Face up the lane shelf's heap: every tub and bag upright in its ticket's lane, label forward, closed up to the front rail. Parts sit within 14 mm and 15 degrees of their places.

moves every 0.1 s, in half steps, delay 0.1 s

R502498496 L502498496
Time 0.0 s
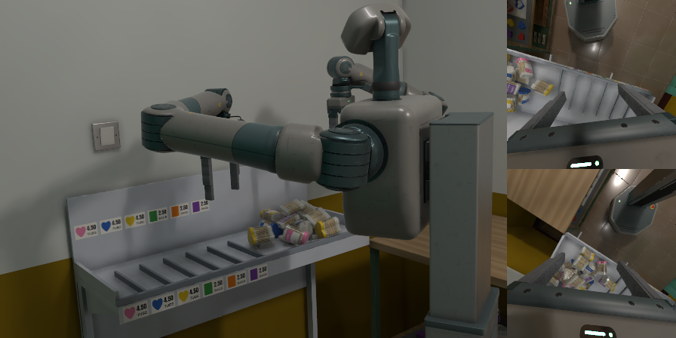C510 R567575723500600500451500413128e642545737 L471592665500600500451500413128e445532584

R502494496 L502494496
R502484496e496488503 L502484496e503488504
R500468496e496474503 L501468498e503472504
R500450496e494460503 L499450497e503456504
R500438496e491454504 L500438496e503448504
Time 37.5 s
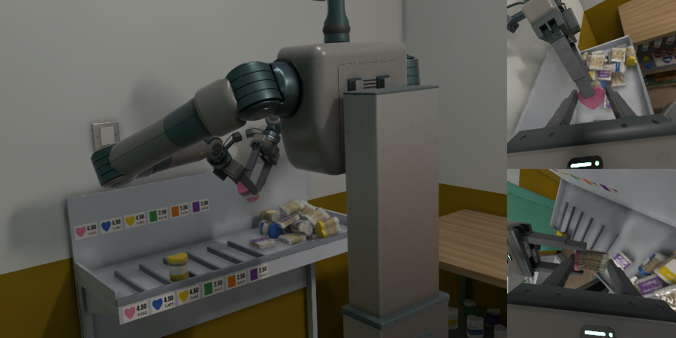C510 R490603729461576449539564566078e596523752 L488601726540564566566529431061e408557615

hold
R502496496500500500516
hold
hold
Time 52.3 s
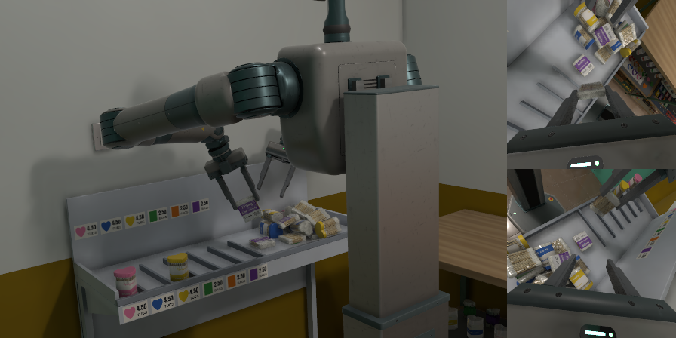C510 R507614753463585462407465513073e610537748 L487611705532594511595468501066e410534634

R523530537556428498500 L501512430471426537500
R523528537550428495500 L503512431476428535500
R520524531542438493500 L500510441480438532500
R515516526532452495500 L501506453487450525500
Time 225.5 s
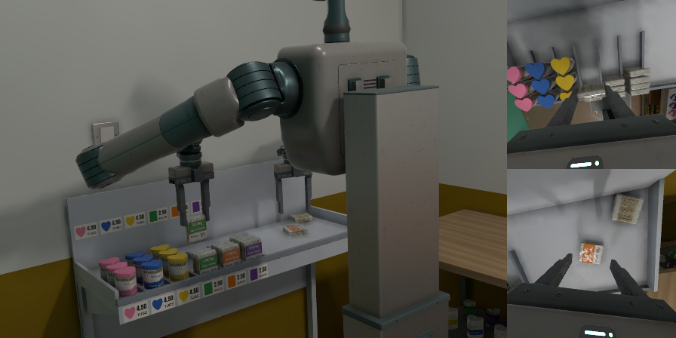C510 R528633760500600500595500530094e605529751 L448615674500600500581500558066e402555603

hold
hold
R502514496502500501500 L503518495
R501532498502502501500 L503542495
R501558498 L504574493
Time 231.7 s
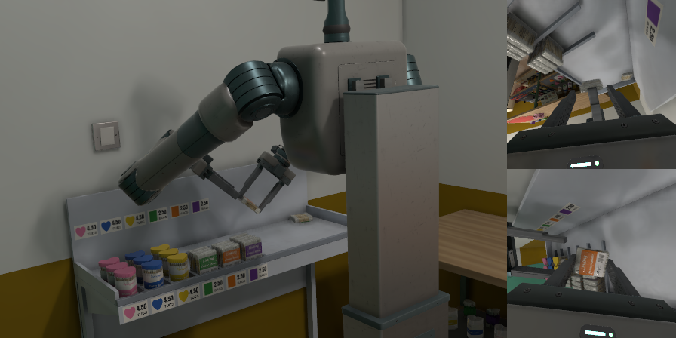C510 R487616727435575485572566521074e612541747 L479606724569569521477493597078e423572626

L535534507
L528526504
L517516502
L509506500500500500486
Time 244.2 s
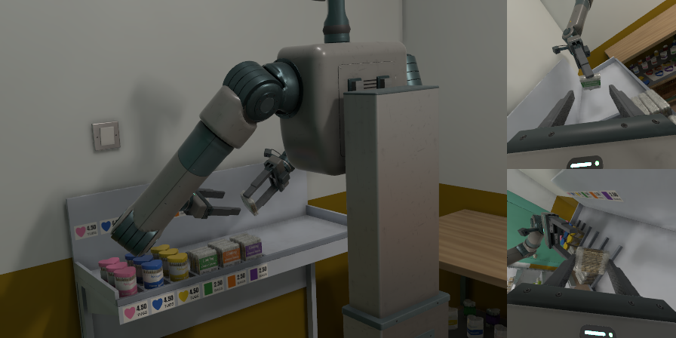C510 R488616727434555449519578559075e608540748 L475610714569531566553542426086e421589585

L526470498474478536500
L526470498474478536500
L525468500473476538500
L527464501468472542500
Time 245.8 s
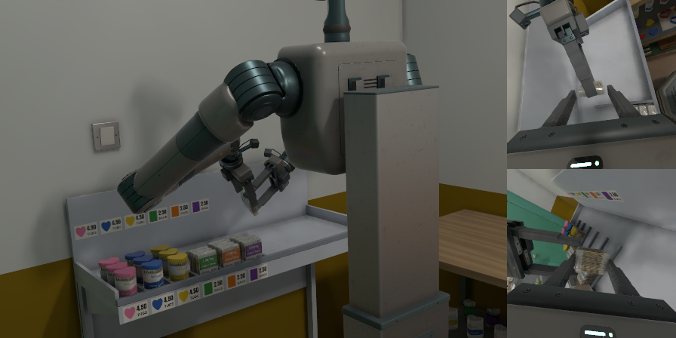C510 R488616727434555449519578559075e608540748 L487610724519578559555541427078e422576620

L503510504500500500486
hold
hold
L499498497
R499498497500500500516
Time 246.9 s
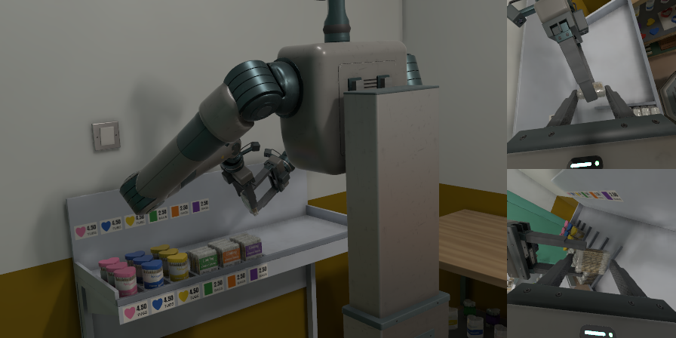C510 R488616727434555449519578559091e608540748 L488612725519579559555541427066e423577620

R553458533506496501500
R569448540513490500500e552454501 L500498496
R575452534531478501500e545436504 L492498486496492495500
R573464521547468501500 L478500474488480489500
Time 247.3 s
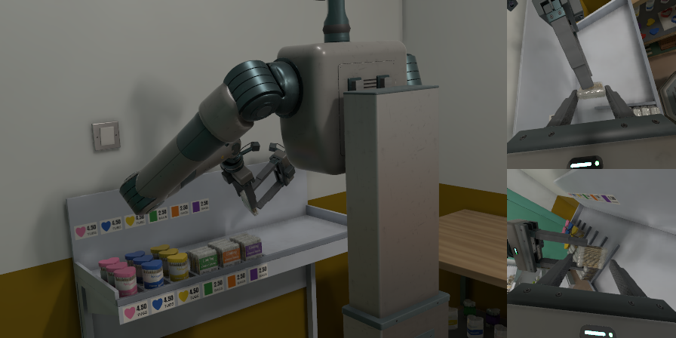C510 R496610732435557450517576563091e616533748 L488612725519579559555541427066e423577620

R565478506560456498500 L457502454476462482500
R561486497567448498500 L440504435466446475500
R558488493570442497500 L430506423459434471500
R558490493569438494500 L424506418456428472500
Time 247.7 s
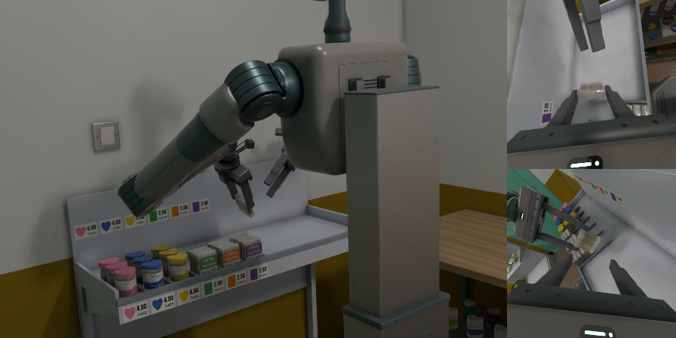C510 R507606734446572457499551586091e620521749 L481612718516584552573525437066e421578616

R560490494566434492500 L421506414454424475500
R560490494562432490500 L421504414455422478500
R560490494558430486500e482442504 L422504412458418482500
R560488494554428484500e477442504 L421504411458418484500
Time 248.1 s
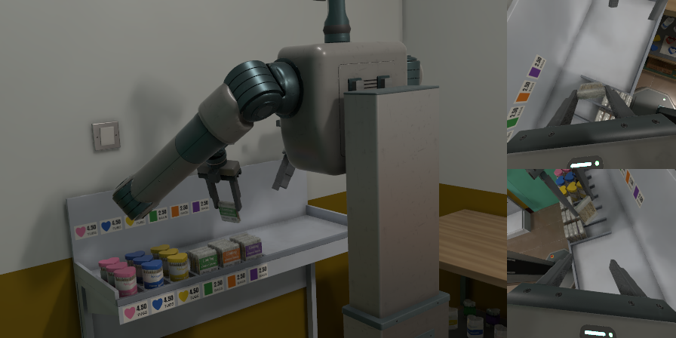C510 R516605733462587469467518593091e620512749 L469613705511593536595500469066e419578611

R560486494550426479500e468444505 L421504411460416490500e470474479
R562486495546424477500e464448503 L420504413461416492500e451446480
R562486495544422474500 L420502413462416498500e434418483
R559486496539424474500 L423500415464416499500e434410483
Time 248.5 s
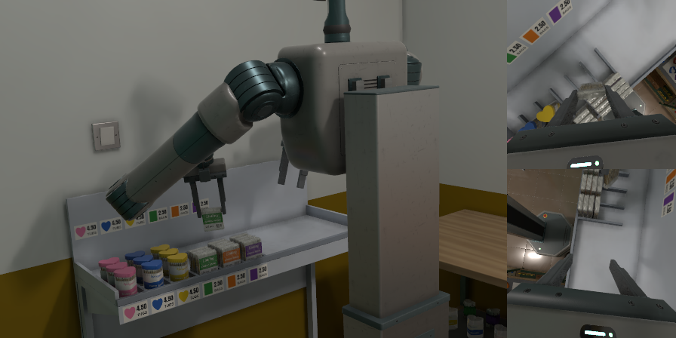C510 R526603733481597484433499574091e616503749 L456614691505598518598492516066e413572607

R552486496532434474500 L434500425470426502500e444416486
R542488498525446479500 L448498440476440503500e458432489
R527490496515466485500 L468498462485462503500e475456496
L484498480
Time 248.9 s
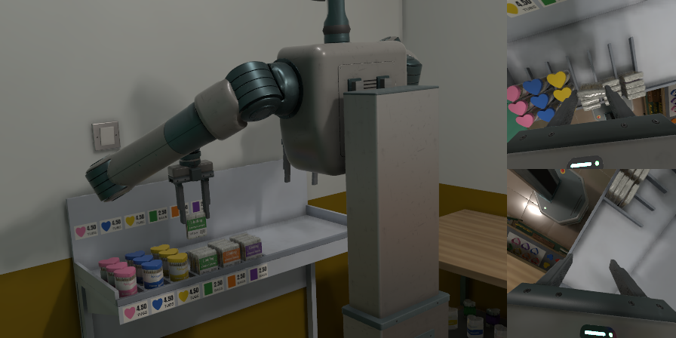C510 R534601733497600498411498545091e611497750 L446615680500600503584498554066e405560605

hold
R503498499501498498500
hold
hold
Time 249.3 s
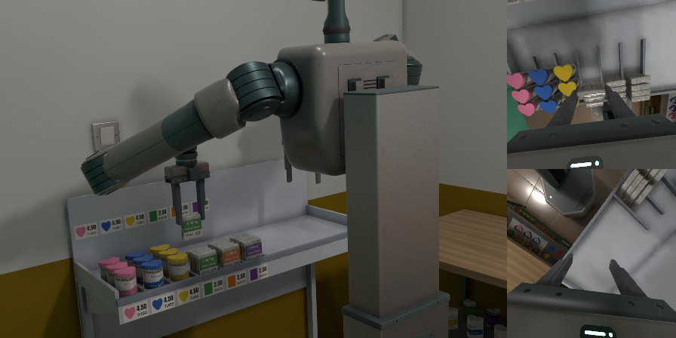C510 R535601733500600500409500541091e610497750 L444615679500600500581500558066e404559604

L503518495
L505542491
L506574489
L505594491500500500500
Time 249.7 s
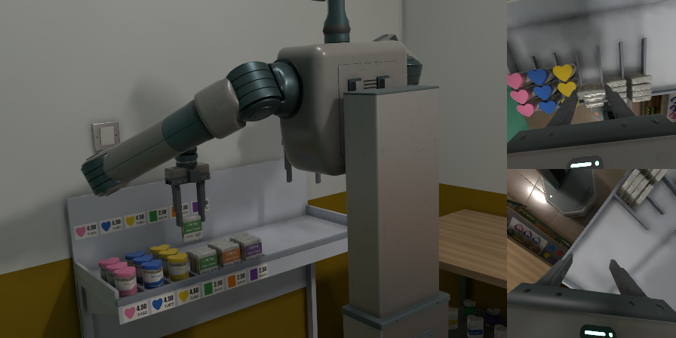C510 R535601733500600500409500541091e610497750 L445619678500600500581500558066e405562603

L505598491
L504588493
L505568491
L505548491
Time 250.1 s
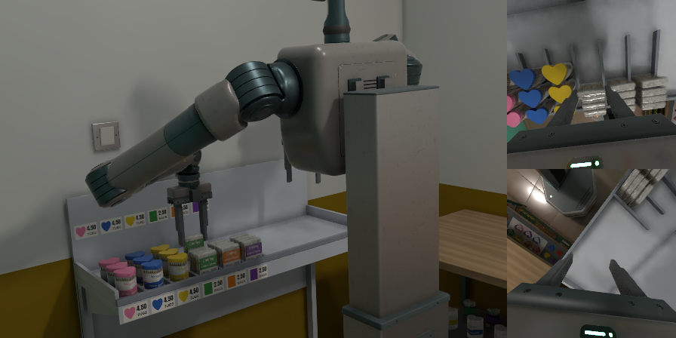C510 R535601733500600500409500541091e610497750 L445634677500600500581500558066e408568601

L507530490
L507518490
hold
L503502495500500500506
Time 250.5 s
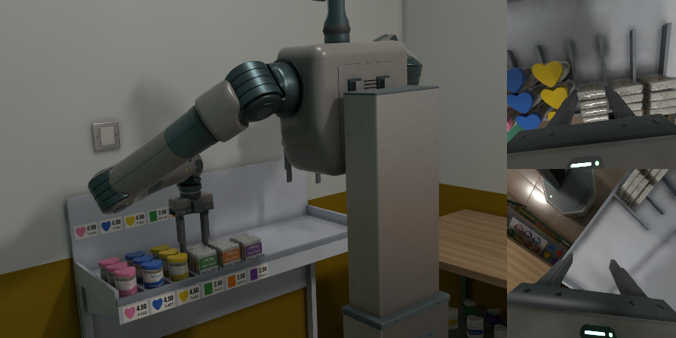C510 R535601733500600500409500541091e610497750 L446639676500600500581500558066e409570599

hold
hold
hold
L501496498
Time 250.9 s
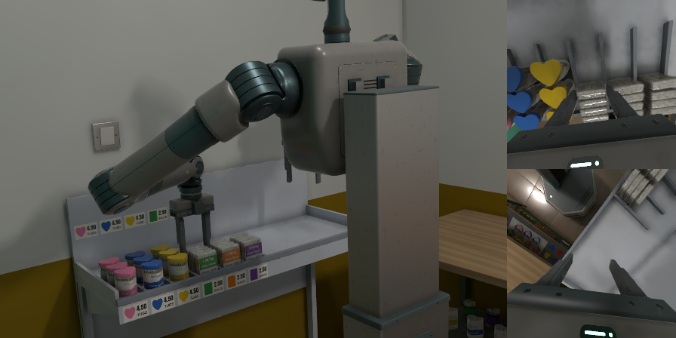C510 R535601733500600500409500541091e610497750 L446640676500600500581500558072e409570599

L501486498
L501472498
L501450498500502500500
L499430497500506500500
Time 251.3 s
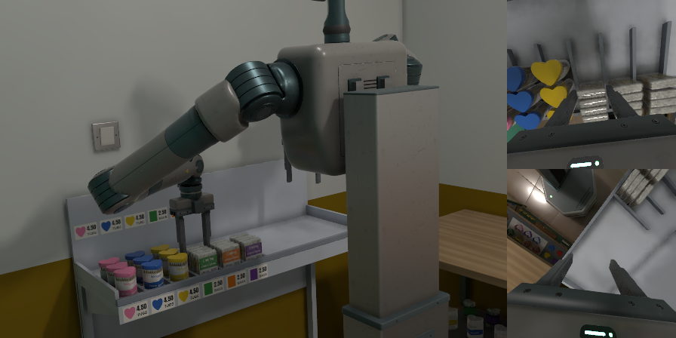C510 R535601733500600500409500541091e610497750 L446637676500600500581500558072e409569600

L497418494500518500500
L494416490500536500500
L492430485500558500500
L490444481500576500500
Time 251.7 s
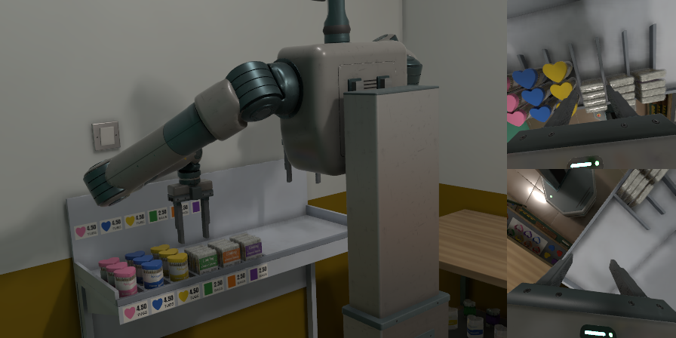C510 R535601733500600500409500541091e610497750 L446625675500600500587500548072e405562600

L489456478498586499500
L486460479498590499500
L486462479498592499500
L486462479500594500500
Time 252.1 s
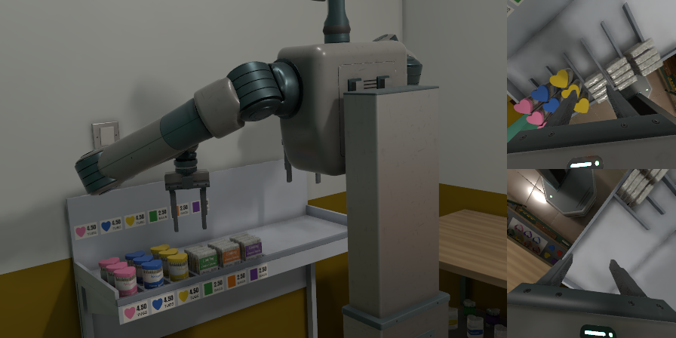C510 R535601733500600500409500541091e610497750 L444618672500600500600500504072e401555599

L486462479500594500500
L489462478500594500500
L487462477500592500500
L489462478498594499500
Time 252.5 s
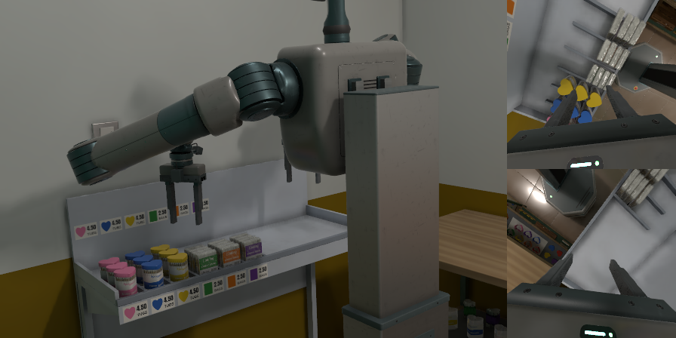C510 R535601733500600500409500541091e610497750 L442612669499600500588501453072e398549596

L487462477498594499500
L486462479498594499500e484458484
L486462479500592500500e484458482
L486464479500588500500
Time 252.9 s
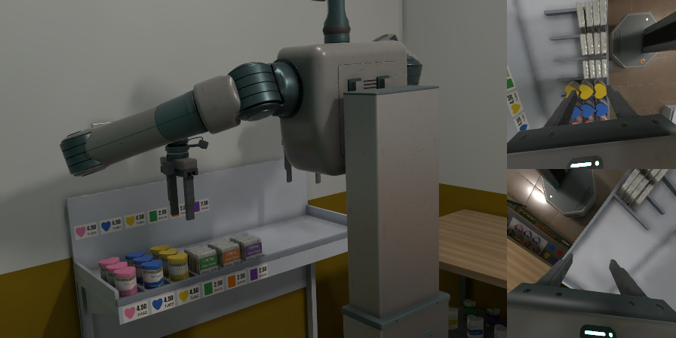C510 R535601733500600500409500541091e610497750 L439606666500600500553500415072e395542593

L490470481500576500500
L492476485500560500500
L497484489500538500500
hold
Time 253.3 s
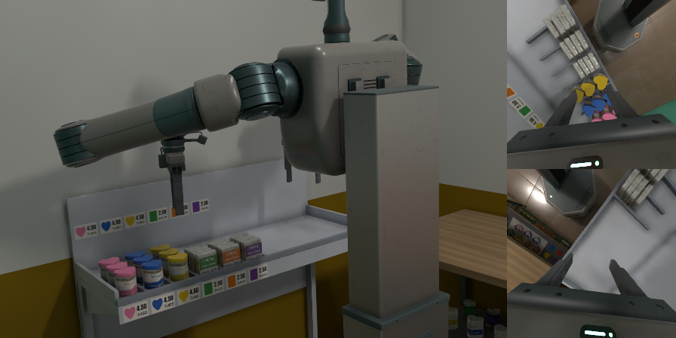C510 R535601733500600500409500541091e610497750 L438601663500600500515500401072e394538590

hold
hold
hold
hold
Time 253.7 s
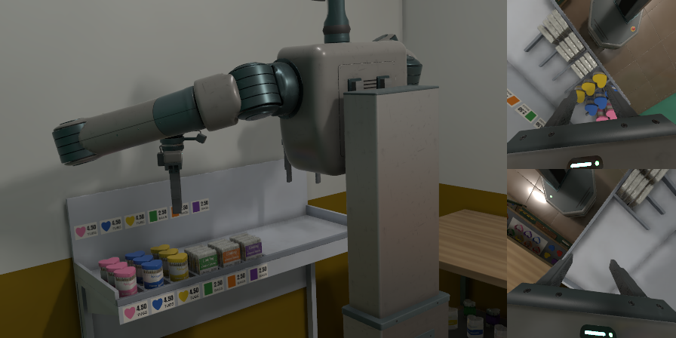C510 R535601733500600500409500541091e610497750 L437601663500600500510500400072e394538590

hold
L503498499
hold
hold
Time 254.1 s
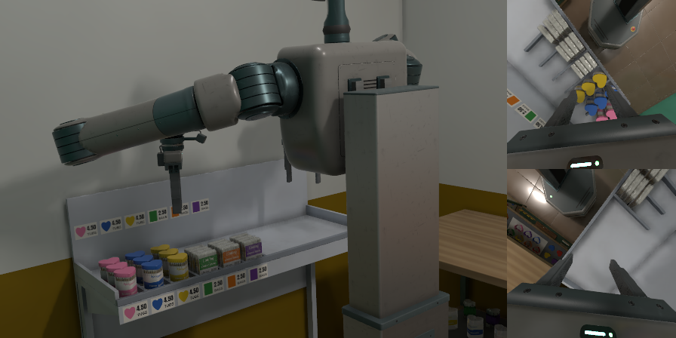C510 R535601733500600500409500541091e610497750 L438601663500600500510500401072e394538590

hold
hold
hold
hold
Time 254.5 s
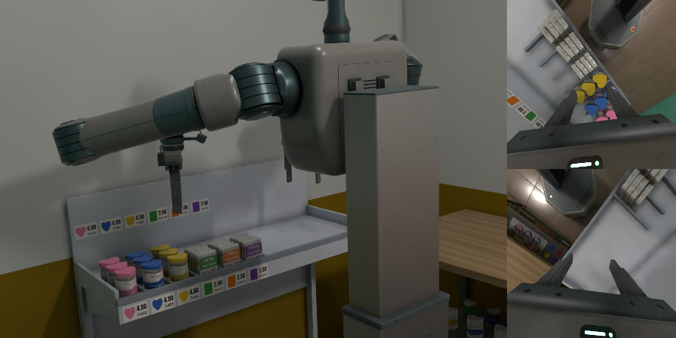C510 R535601733500600500409500541091e610497750 L438601663500600500510500401072e394538590

done
